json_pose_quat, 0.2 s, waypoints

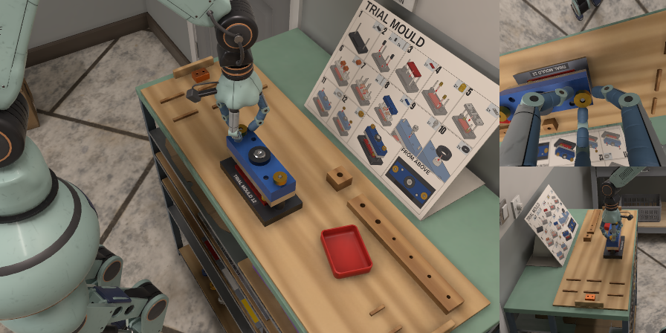R 334 -266 127, 1 0 -100, 90 43 1, 32, tips 0 -24 146, 21 12 147, -21 12 146. Base. Camera -225 -749 848, 51 42 -75, 62 -79 -2
{"arm": {"position": [0.334, -0.266, 0.127], "rotation": [0.004, 0.533, 0.846, 0.001], "gripper": 0.032, "thumb": [0.000, -0.024, 0.146], "index": [0.021, 0.012, 0.147], "middle": [-0.021, 0.012, 0.146]}, "base": [0.000, 0.000, 0.000]}

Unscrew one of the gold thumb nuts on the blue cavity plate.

{"arm": {"rotation": [0.004, 0.731, 0.682, 0.000], "gripper": 0.034}, "base": [0.000, -0.001, 0.000]}
